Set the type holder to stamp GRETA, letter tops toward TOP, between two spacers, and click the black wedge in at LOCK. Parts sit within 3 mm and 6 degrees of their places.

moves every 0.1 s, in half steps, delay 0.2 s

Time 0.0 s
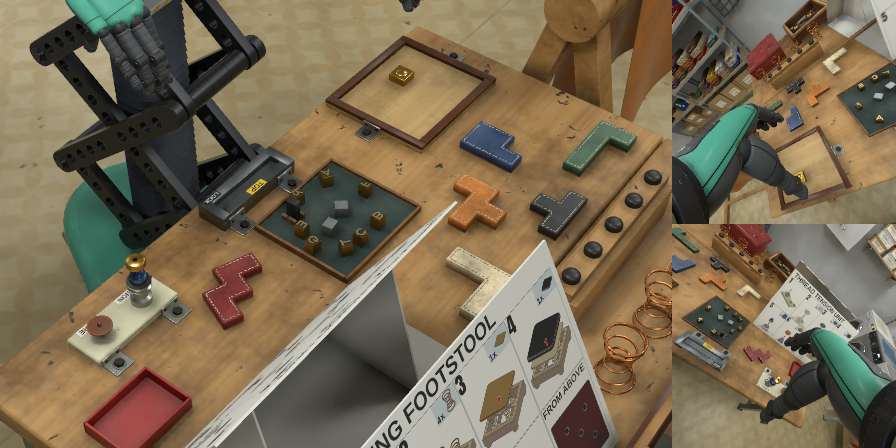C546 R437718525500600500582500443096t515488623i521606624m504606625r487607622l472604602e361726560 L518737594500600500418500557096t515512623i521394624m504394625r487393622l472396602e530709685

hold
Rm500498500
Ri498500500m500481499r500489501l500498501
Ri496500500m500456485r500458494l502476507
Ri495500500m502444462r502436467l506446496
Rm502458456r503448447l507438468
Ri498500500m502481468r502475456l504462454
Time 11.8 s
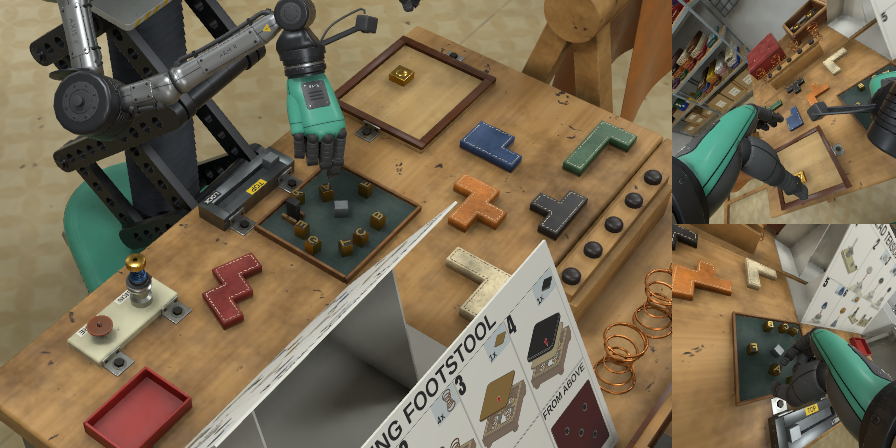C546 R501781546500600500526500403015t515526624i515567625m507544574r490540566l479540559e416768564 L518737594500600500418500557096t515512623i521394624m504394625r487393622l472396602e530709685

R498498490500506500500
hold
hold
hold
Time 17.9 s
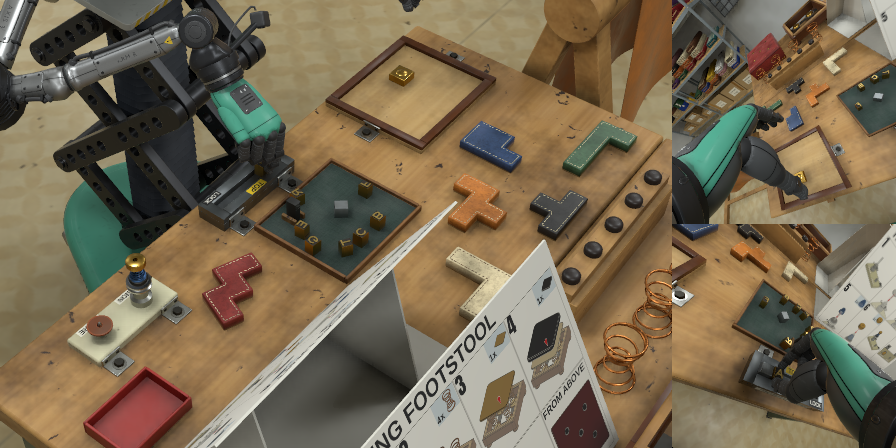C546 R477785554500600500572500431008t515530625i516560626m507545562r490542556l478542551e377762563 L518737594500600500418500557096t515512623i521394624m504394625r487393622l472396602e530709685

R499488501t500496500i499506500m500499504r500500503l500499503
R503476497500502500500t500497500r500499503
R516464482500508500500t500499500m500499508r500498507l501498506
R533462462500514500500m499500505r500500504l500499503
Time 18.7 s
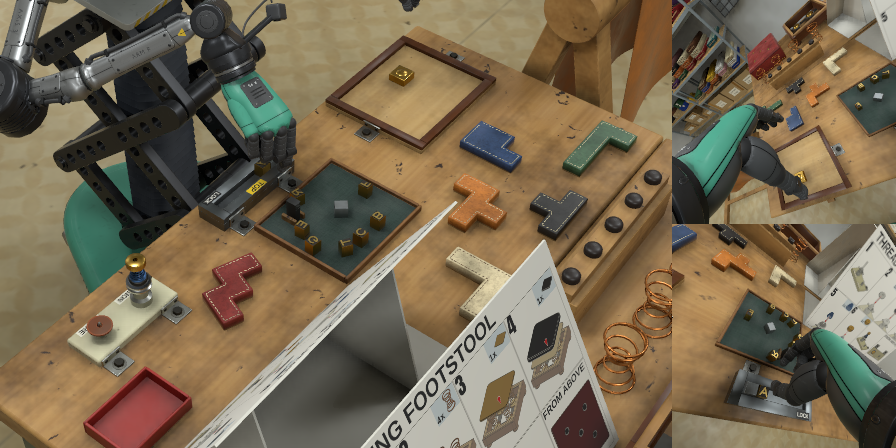C546 R486778543500600500562500422014t515527624i515567626m506544571r490541563l478540557e392763559 L518737594500600500418500557096t515512623i521394624m504394625r487393622l472396602e530709685

R569500417499530499500m500500502r500500502l501500501
R568500418499530499500m500500502
R561504426497528500500m500500502
R552506439497524500500r500500501l500499501
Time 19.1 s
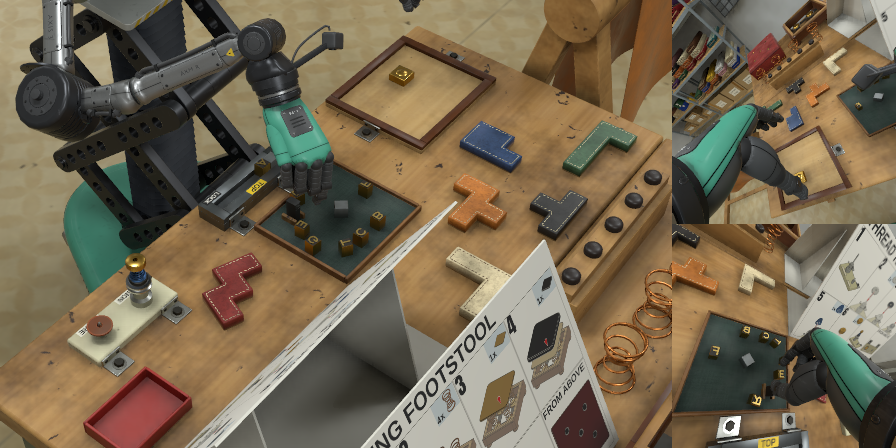C546 R499777528499600501547501412014t515527624i515567626m506544572r490541565l478540558e411763559 L518737594500600500418500557096t515512623i521394624m504394625r487393622l472396602e530709685

R534512461497516497500
R516516480
R504514493499502499500
hold
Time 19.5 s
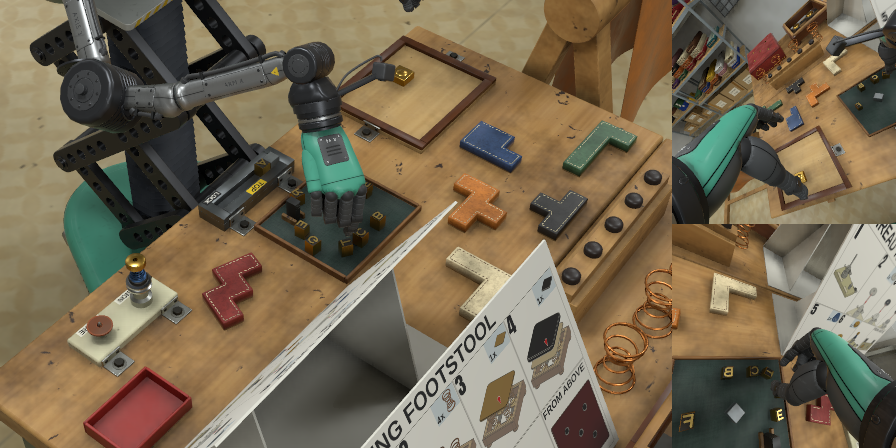C546 R508779517499600501534501406014t515527624i515567626m506543574r490541566l478539560e422760560 L518737594500600500418500557096t515512623i521394624m504394625r487393622l472396602e530709685

hold
hold
R500514500
R500528500
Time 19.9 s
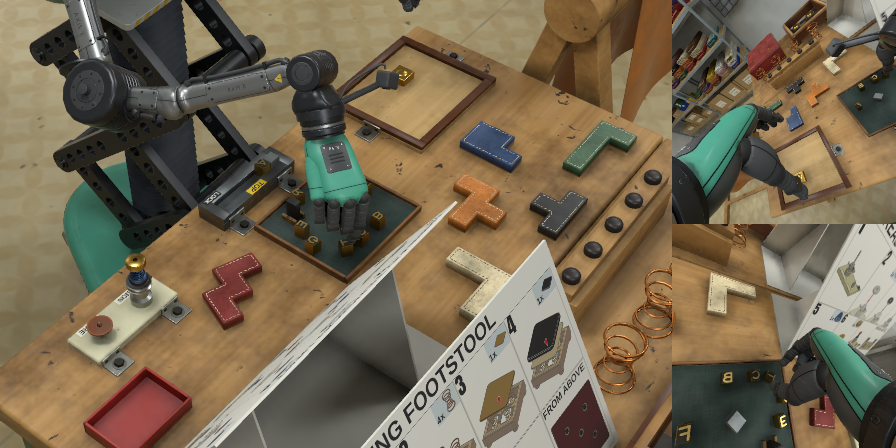C546 R508780517499600500534500406014t515527624i515567626m506543574r490541566l478539560e422761560 L518737594500600500418500557096t515512623i521394624m504394625r487393622l472396602e530709685

R500534500
R499528501
R500522503
R501512501
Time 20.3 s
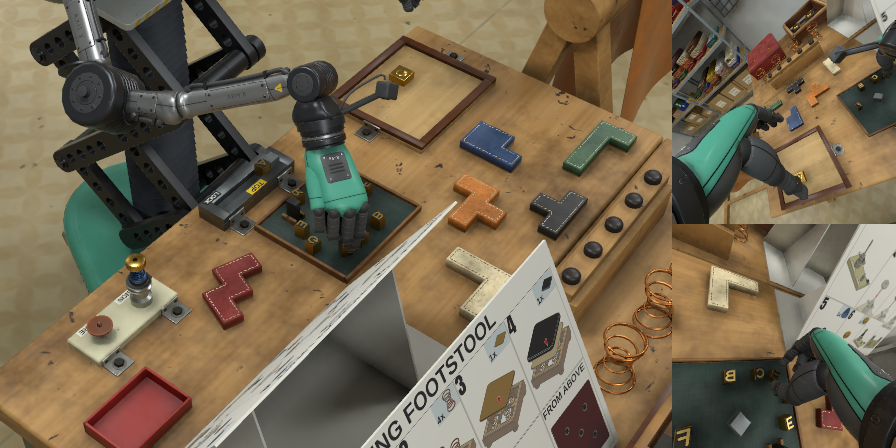C546 R508786517499600500534500406014t515527624i515567626m506543574r490541566l478539560e421763561 L518737594500600500418500557096t515512623i521394624m504394625r487393622l472396602e530709685

R500506500
hold
hold
hold
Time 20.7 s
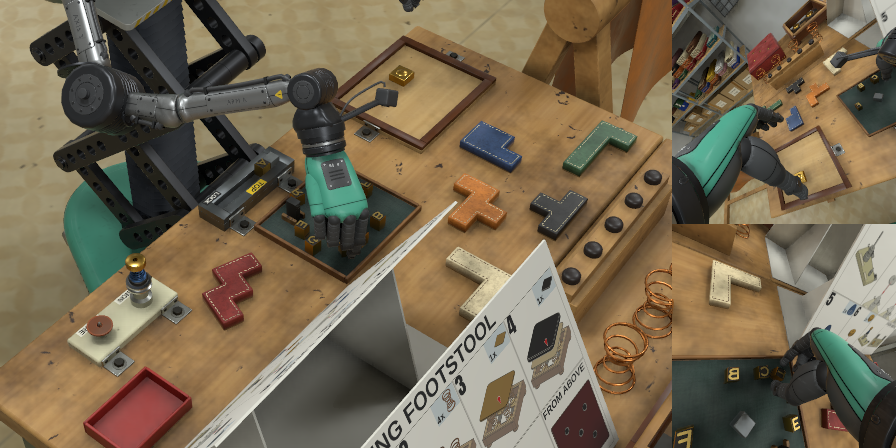C546 R508788517499600500534500406014t515527624i515567626m506543574r490541566l478539560e420763562 L518737594500600500418500557096t515512623i521394624m504394625r487393622l472396602e530709685

Rt500505500i501493500
hold
Rt500505500i501493500
Rt500505500i501495500
Rt500505500
Rt500502499i500495498
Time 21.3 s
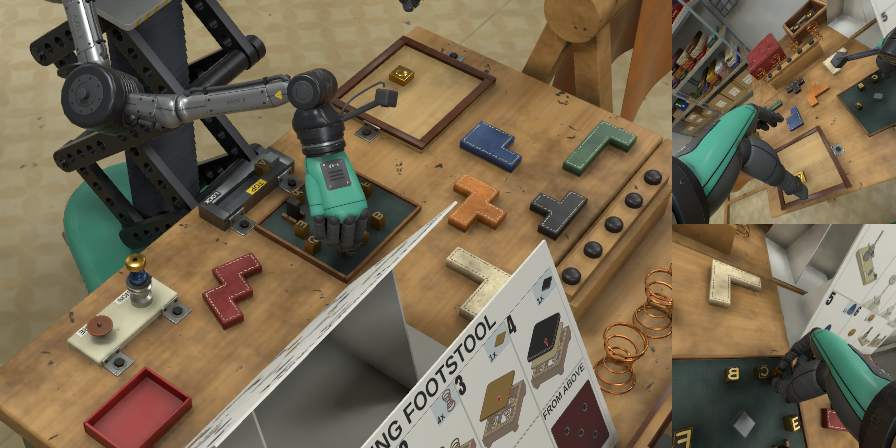C546 R508788517499600500534500406005t515532625i516560626m506544574r490541566l478539560e420763562 L518737594500600500418500557096t515512623i521394624m504394625r487393622l472396602e530709685

Rt500507497i501490496m500500498r500500498l501500499
Rt501510496i502488495m500500497r500500497l501501497
R500492500t501512496i502489496
R499480501t502514496i502488496m500500497r500500497l501500497
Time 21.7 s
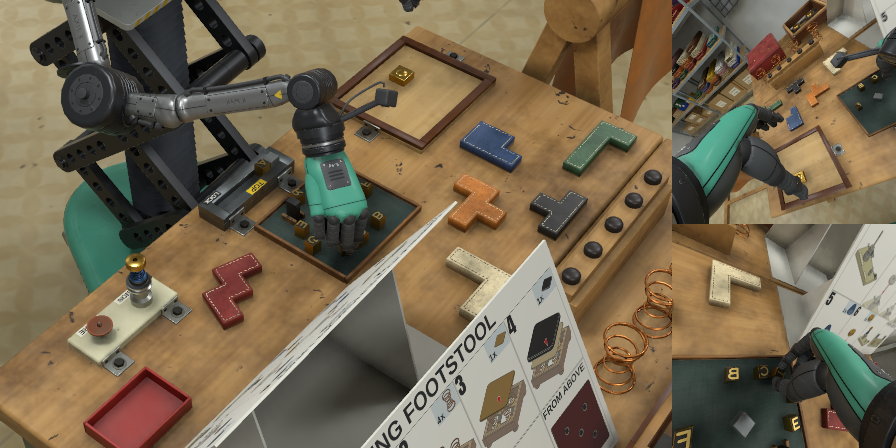C546 R508788517499600500534500406004t515532624i516557625m506544573r490541565l479539559e420763562 L518737594500600500418500557096t515512623i521394624m504394625r487393622l472396602e530709685

R495462506500490500500i502487496m500500497r500500497l501500498
R485446510499476501500m500500497l500500498e474482481
R471444519499456501500m500500497r500500497l500500498
R456462530500434500500
